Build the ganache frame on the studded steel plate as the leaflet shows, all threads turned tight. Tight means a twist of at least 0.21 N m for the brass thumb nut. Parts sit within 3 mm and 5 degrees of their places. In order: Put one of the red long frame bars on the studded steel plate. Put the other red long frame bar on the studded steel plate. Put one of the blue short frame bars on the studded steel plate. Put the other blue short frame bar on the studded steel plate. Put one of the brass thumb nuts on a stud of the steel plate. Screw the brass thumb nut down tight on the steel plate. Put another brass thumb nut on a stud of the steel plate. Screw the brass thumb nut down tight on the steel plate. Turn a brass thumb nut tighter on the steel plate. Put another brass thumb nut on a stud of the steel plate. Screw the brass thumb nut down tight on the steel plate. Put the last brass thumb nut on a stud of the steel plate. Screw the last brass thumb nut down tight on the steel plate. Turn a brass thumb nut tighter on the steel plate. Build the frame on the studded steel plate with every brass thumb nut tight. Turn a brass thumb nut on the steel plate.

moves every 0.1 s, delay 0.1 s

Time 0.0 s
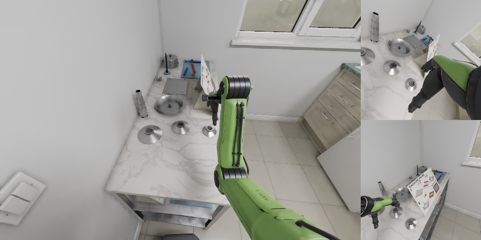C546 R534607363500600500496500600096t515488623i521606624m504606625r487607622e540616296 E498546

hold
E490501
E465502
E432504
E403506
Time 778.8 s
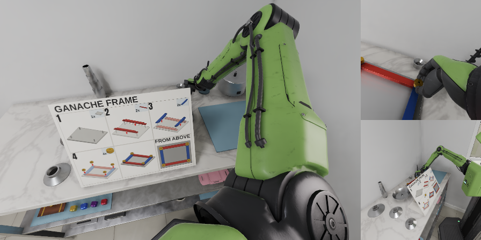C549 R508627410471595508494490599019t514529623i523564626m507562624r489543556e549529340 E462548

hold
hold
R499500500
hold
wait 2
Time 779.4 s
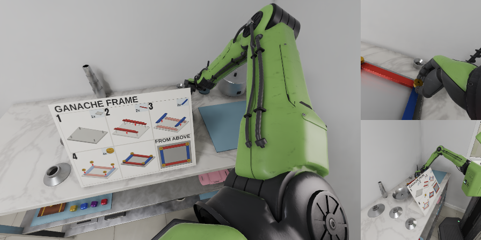C549 R508627410471595508494490599019t515529623i523564626m507562624r489543556e549529340 E462548

Rt507520494i499486496m499492497
R499500500t501503499i500498499m500499499
Rt500499500i500501500m500501500
Rt500498500i499503500m500503500
Rt501497500i499503500m500504500
R500500499t501495500i499507500m500507500r500499501
Rt501494500i500506499m500507500r500499505
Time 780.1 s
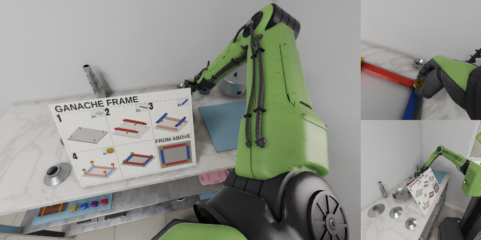C549 R508627410471595508494490599025t514526624i523567626m507565624r489543556e549529340 E462548

Rt501496501i501504500m500505501r501497507
Ri501501500r501498507
Rt500500501i501499500r501499505
Rm499500500r500500503
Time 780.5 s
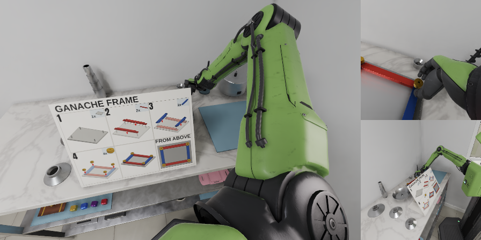C549 R509627410471595508494490599036t515521624i523573626m507571625r490540563e549529339 E462548

Rt500501500
hold
Rr500500501
hold
R499496500500499500500t500497500i500504500m500504500
R499485500500495501500t500496500
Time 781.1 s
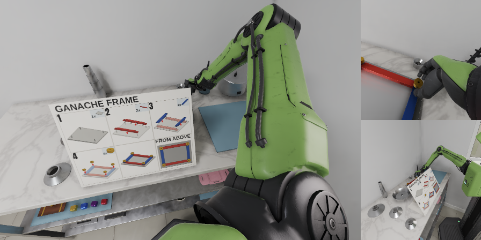C549 R509626410471595508494490599035t515522625i524572626m506572625r490540566e550529340 E462548

R500474501500491501500i500503500
R500468501501487500500
R499470501501485498500
R497476502501485496500
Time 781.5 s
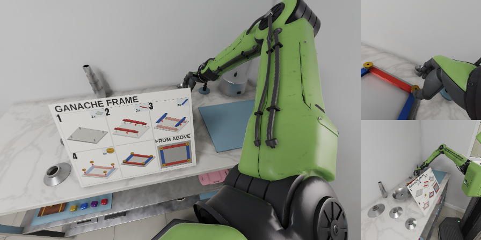C549 R508616410470595504479489597042t515518625i524575626m506575625r490540566e556526337 E462548

R497482503502485494500
R497485502503485493500
R497487500502485493500
R498488500502485493500
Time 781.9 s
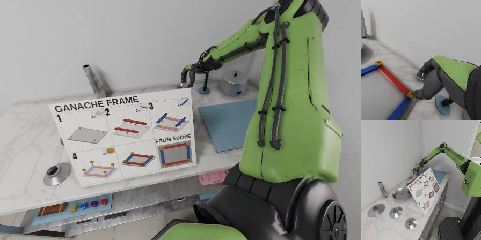C549 R508608411478598501457490590042t515518625i524575626m506575625r490540566e557523335 E462548

R498489500502485493500
R498490499502485493500
R498490499502486493500
R499491499502486493500
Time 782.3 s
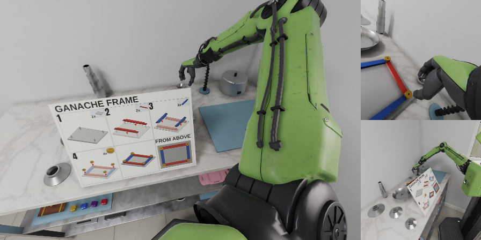C549 R507604410489599500437493577042t515518625i524575626m506575625r490540566e554521335 E462548

R499491499501485492500
R499492499501485492500
R499492499502486493500
R500493499502488494500
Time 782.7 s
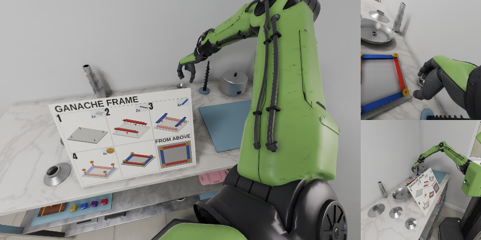C549 R507600410500600501421500562042t515518625i524575626m506575625r490540566e550519335 E462548

R500494499501491496500
R499496499501493497500
R499498499501495498500
R500499500500498499500
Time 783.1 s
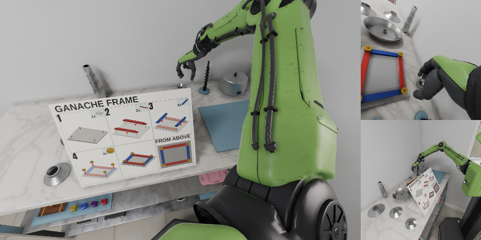C549 R507598410506600504414503551042t515518625i524575626m506575625r490540566e548519336 E462548

hold
R500500500
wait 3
R500503500e500503500
R500510500e500511500
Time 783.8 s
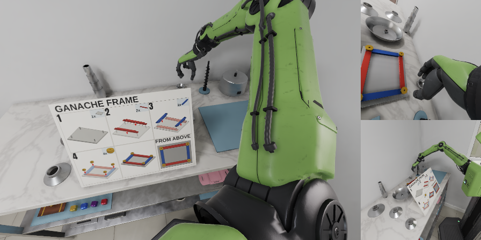C549 R507598410507600504413504550042t515518625i524575626m506575625r490540566e547519336 E462548

R500519500e500519500
R500525500e500523500
R500528500e499524501
R499526500e499523501
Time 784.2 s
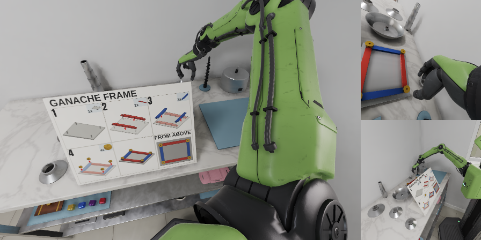C549 R508598410507600504413504550042t515518625i524575626m506575625r490540566e548519336 E462548

R499524500e499522500
R499521501e500522500
R500517501e500521499
R500508500
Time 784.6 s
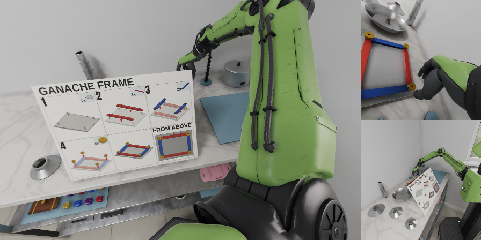C549 R507599410507600504414504550042t515518625i524575626m506575625r490540566e547519336 E462548

hold
hold
R500501499
hold
